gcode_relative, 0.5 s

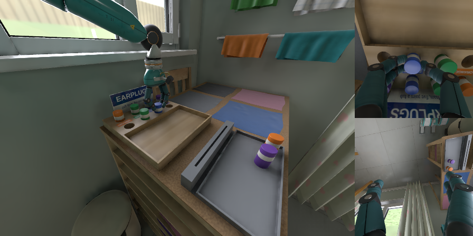R 428 -270 465, 0 0 -100, 0 100 0, 126, tips 0 -75 146, 12 74 147, -12 74 147. L 426 446 62, 0 1 -100, -99 -11 0, 26, tips 0 21 145, 12 -21 146, -12 -23 146. Base. Head 46 31. Camera 171 64 276, 59 61 -52, 72 -70 0

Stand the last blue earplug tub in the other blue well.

T2 G91 G1 X0.0 Y0.0 Z0.0 A0.0 B0.0 C0.0 S36.5
T2 M100 (thumb) 0.0 16.4 3.7
T2 M100 (index) 0.0 -12.3 2.6
T2 M100 (middle) 0.0 -12.4 2.5
